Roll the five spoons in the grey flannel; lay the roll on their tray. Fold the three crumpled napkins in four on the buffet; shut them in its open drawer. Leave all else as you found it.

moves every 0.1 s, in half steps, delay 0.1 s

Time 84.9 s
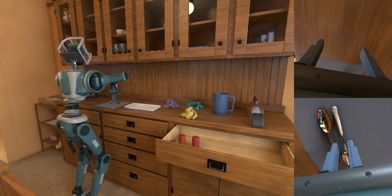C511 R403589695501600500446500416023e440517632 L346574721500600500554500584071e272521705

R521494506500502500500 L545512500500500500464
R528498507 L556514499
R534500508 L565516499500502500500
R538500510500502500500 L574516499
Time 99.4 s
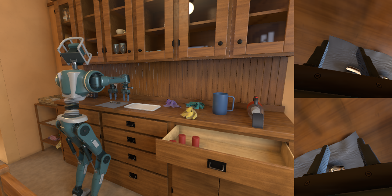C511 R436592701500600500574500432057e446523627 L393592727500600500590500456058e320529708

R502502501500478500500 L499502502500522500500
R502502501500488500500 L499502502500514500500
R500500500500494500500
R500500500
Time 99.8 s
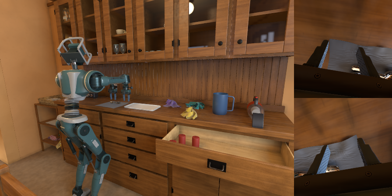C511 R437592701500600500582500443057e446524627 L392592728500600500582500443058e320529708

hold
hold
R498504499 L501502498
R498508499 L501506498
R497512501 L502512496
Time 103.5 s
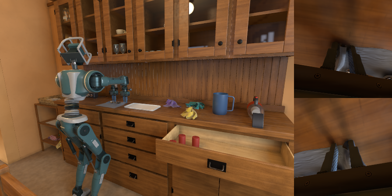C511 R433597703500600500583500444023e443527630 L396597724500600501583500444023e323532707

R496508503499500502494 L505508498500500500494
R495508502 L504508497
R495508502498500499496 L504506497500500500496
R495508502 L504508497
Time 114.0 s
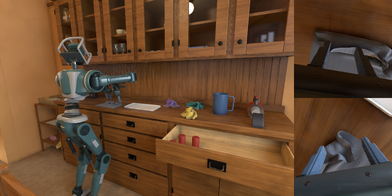C511 R422584671514597520523516404075e464518605 L388584698516596523583500444050e309526710

R504500500493532510500 L519506498483500512500
R504500500493534510500 L519504498485500512500
R504502500493534510500 L519504498486500511500
R504500500493532510500 L519504498484500510500
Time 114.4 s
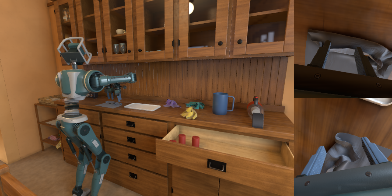C511 R424584671510599511497511401075e464520606 L393585698507599511582500443050e315526709

R504500500492532512500 L519504498483500512500
R504500500492532512500 L519504498483500512500
R504500500493530510500 L519504498486500511500
R504500502495526506500e499496502 L514504498487500507500e517502493
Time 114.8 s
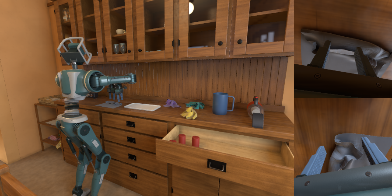C511 R425585671504600503472504404075e463521607 L397585698499600498582500443050e323528707

R504502502496520504500 L510504498491500504500e516502495
R500502500498516504500 L507508499496500504500
R500504500499514502500 L504512500
R500504500500514500500 L500514500
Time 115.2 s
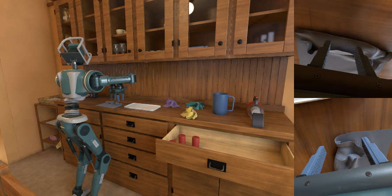C511 R425585671500600500457500410075e463521607 L399587697494599492582500443050e327528706

R500504500500512500500 L500516500
R500504500500510500500 L500514500
R500502500500510500500 L503512499
R500502500
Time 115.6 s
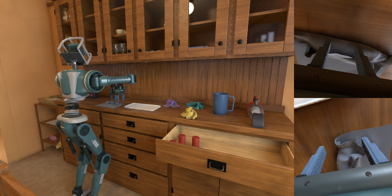C511 R425586671500600500448500414075e463522607 L399590697494599492582500443050e328530706

hold
hold
hold
L497502496
L496504494500498500500
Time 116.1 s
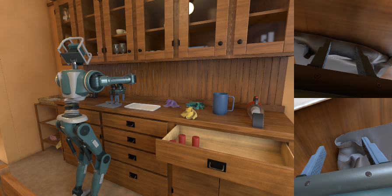C511 R425586671500600500446500416075e463522607 L400591697494599492582500443050e328530705

L495506493
L493504492
L492502489
L492500489
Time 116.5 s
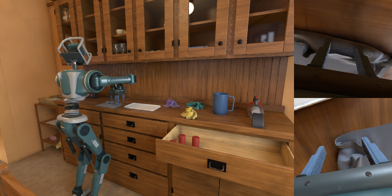C511 R425586671500600500446500416075e463522607 L398591696494599492583500444050e327531706

L492498489
L494498490
L494498490
L493498487
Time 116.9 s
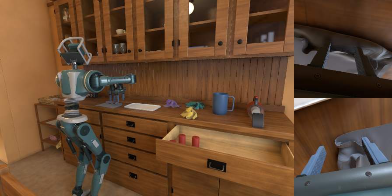C511 R425586671500600500446500416075e463522607 L397591693494599492583500444050e326531706

L492498489
L494498490
L494500490
L492502489
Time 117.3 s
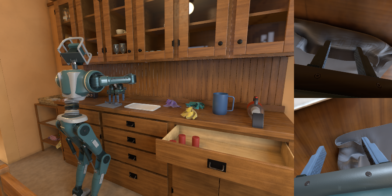C511 R425586671500600500446500416075e463522607 L395591691494599492583500444050e324531707

L492504489
L494504490
L494504490
L494506490
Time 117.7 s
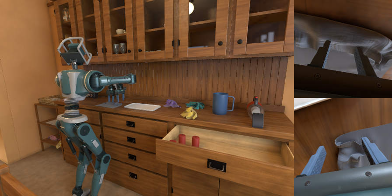C511 R425586671500600500446500416075e463522607 L394591689494599492583500444050e323532707

L494508490
L495508493
L495510493
L495510493
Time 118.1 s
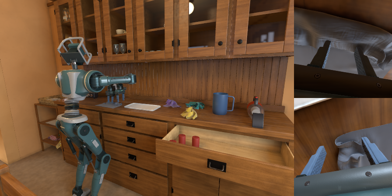C511 R425586671500600500446500416075e463522607 L392593687494599492583500444050e322533707

L496508494
L496506494
hold
hold
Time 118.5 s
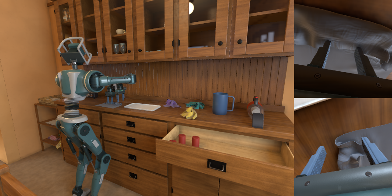C511 R425586671500600500446500416075e463522607 L391595685494599492583500444050e322534707

hold
L499494502
L499488502
L496478503
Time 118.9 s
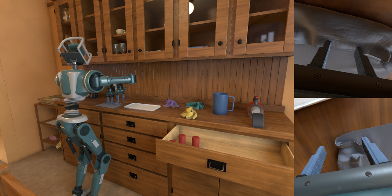C511 R425586671500600500446500416075e463522607 L391594685494599492583500444050e322534707

R497500501500500500507 L496470504501500498532
L494468504
R497498501 L494472504500498500500
R496498503 L494482508500486500500
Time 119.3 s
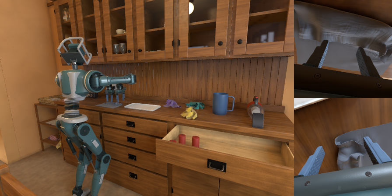C511 R425586672500600500446500416082e463522607 L390588686495600492583500444063e320531708

R496500504 L493494510502476501500e489490504
R494500504 L492500512503470499500
R494500504 L491500513503466499500
R494500504 L491498513504466500500
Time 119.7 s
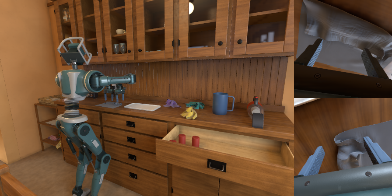C511 R424586672500600500446500416082e462522608 L389586688497600493592500460082e318529709

R494500504 L491498513504466500500
R492500503 L491498513504466500500
R492500503 L488500514503464499500
R494500504 L488500514503464499500
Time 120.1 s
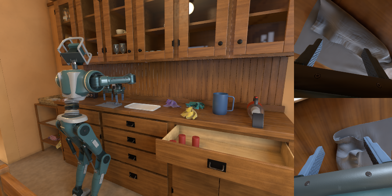C511 R422586673500600500446500416082e462522609 L387586691498600495599501485082e314529709

R493500505 L489500512504466500500
R493500505 L491500513504466500500
R494500504 L491500513504466500500
R494500504 L492500512503466499500e490492502
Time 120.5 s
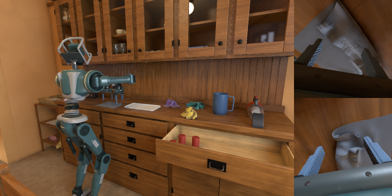C511 R421586674500600500446500416082e461522611 L384586694500600498599500512082e311529710

R490502506 L493500510503466499500
R487502509 L498498508503466499500
R484502510 L502500505500464500500
R484500510 L505502503500464500500
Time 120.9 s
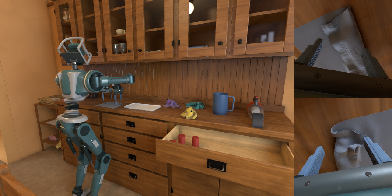C511 R418586676500600500446500416082e460522613 L383586696501600500593499537082e309528710

R484500510500502500500 L505502503500466500500
R482502509 L505500503500466500500
R481502511 L504500502500466500500
R483502512 L504502502500466500500
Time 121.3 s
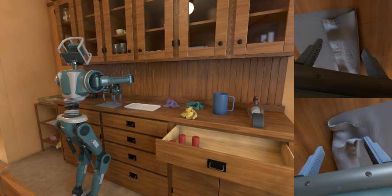C511 R415586678500600500446500416082e457523616 L384586697501600500580499560082e310529710

R484500510 L504502502500466500500
R484500510500502500500 L505502503500468500500
R487500509 L503502504500470500500
R490502506 L503500504500478500500
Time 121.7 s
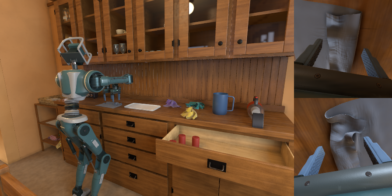C511 R411586680500600500445500417082e455523619 L385587697501600500562499578082e311530710

R494502504 L502500501500486500500
hold
R500500500
hold
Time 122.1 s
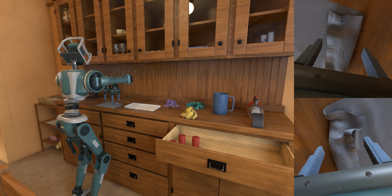C511 R410587681500600500445500417082e454523620 L385587698501600500555499583082e311530710

hold
R501504503500500500497 L500504500500500500506
R501510503 L501510498
R500518504 L501518498
R502522505 L501522498
